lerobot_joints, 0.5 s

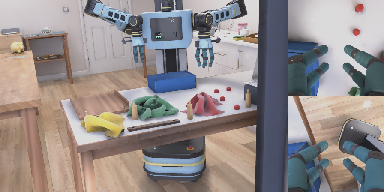R joints 133 47 -123 135 -68 72 58, 330 -142 142, 0 1 -100, -95 -30 0, 26, tips 19 -21 131, 19 21 132, -19 21 131, -19 -22 131. L joints 112 46 -112 91 -75 84 70, 518 236 140, 0 0 -100, 87 49 0, 26, tips 19 21 131, 19 -21 131, -19 -21 131, -19 21 131. Torso joints 590. Base. Camera 2238 263 491, -94 -19 -28, -18 98 -7
{"right_j1.pos": 133.3, "right_j2.pos": 46.9, "right_j3.pos": -122.8, "right_j4.pos": 134.5, "right_j5.pos": -68.3, "right_j6.pos": 71.6, "right_j7.pos": 58.3, "right_grip.pos": 23, "right_thumb_x.pos": 18.7, "right_thumb_y.pos": -20.9, "right_thumb_z.pos": 131.4, "right_index_x.pos": 18.6, "right_index_y.pos": 21.1, "right_index_z.pos": 131.5, "right_middle_x.pos": -18.6, "right_middle_y.pos": 21.1, "right_middle_z.pos": 131.5, "right_ring_x.pos": -18.6, "right_ring_y.pos": -21.5, "right_ring_z.pos": 131.3, "left_j1.pos": 112.1, "left_j2.pos": 45.9, "left_j3.pos": -112.5, "left_j4.pos": 90.7, "left_j5.pos": -75.0, "left_j6.pos": 83.7, "left_j7.pos": 70.1, "left_grip.pos": 24, "left_thumb_x.pos": 18.7, "left_thumb_y.pos": 21.3, "left_thumb_z.pos": 131.3, "left_index_x.pos": 18.6, "left_index_y.pos": -21.3, "left_index_z.pos": 131.1, "left_middle_x.pos": -18.6, "left_middle_y.pos": -21.0, "left_middle_z.pos": 131.1, "left_ring_x.pos": -18.6, "left_ring_y.pos": 21.1, "left_ring_z.pos": 131.1, "t1.pos": 589.6, "forward.pos": 0.0, "left.pos": 0.0, "turn_left.pos": 0.0}

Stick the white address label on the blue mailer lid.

{"right_j1.pos": 133.3, "right_j2.pos": 46.8, "right_j3.pos": -122.8, "right_j4.pos": 134.5, "right_j5.pos": -68.2, "right_j6.pos": 71.6, "right_j7.pos": 58.3, "right_grip.pos": 23, "right_thumb_x.pos": 18.7, "right_thumb_y.pos": -20.8, "right_thumb_z.pos": 131.4, "right_index_x.pos": 18.6, "right_index_y.pos": 21.4, "right_index_z.pos": 131.6, "right_middle_x.pos": -18.6, "right_middle_y.pos": 21.0, "right_middle_z.pos": 131.5, "right_ring_x.pos": -18.6, "right_ring_y.pos": -21.4, "right_ring_z.pos": 131.3, "left_j1.pos": 114.1, "left_j2.pos": 51.9, "left_j3.pos": -115.4, "left_j4.pos": 93.8, "left_j5.pos": -87.5, "left_j6.pos": 78.6, "left_j7.pos": 68.8, "left_grip.pos": 24, "left_thumb_x.pos": 18.7, "left_thumb_y.pos": 21.6, "left_thumb_z.pos": 131.3, "left_index_x.pos": 18.6, "left_index_y.pos": -21.9, "left_index_z.pos": 131.1, "left_middle_x.pos": -18.6, "left_middle_y.pos": -20.9, "left_middle_z.pos": 131.2, "left_ring_x.pos": -18.6, "left_ring_y.pos": 21.7, "left_ring_z.pos": 131.1, "t1.pos": 589.6, "forward.pos": 0.0, "left.pos": 0.0, "turn_left.pos": 0.0}
